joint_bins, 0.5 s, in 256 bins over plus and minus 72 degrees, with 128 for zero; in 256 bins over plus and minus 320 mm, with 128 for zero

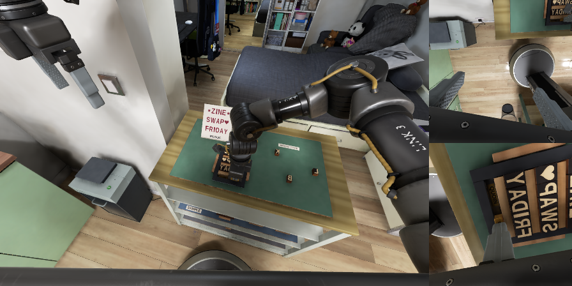R joints 93 8 -117 105 -64 -4 -70, 448 -78 43, 0 0 -100, 97 -26 0, 0. L joints 156 33 -124 116 -75 50 132, 410 271 449, 0 0 -100, -52 -86 0, 110. Torso joints 689. Camera 127 1 636, 64 1 -77, 1 -100 0

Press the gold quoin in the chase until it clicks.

125 127 127 125 129 127 126 1 127 128 128 127 128 128 127 255 128
